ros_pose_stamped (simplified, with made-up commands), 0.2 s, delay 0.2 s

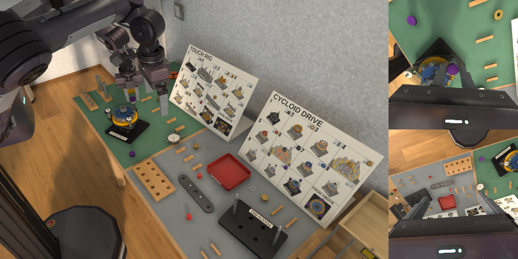R 485 -243 399, 0 0 -100, 0 100 0, 110. L 499 154 139, 0 0 -100, 98 -22 0, 31. Base. Camera 300 -854 869, 33 65 -68, 89 -45 0
right_pose: {position: {x: 0.4851, y: -0.2426, z: 0.3992}, orientation: {x: 0.000, y: -1.000, z: -0.001, w: 0.001}}
right_gripper: {position: 0.1100}
left_pose: {position: {x: 0.4987, y: 0.1537, z: 0.1390}, orientation: {x: 0.782, y: 0.624, z: 0.001, w: 0.001}}
left_gripper: {position: 0.0313}
base: {forward: 0.0000, left: 0.0000, turn_left: 0.000}

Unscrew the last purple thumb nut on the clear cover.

right_pose: {position: {x: 0.4848, y: -0.2423, z: 0.3995}, orientation: {x: 0.000, y: -1.000, z: 0.000, w: 0.001}}
left_pose: {position: {x: 0.4982, y: 0.1542, z: 0.1396}, orientation: {x: 0.980, y: 0.200, z: 0.000, w: 0.000}}
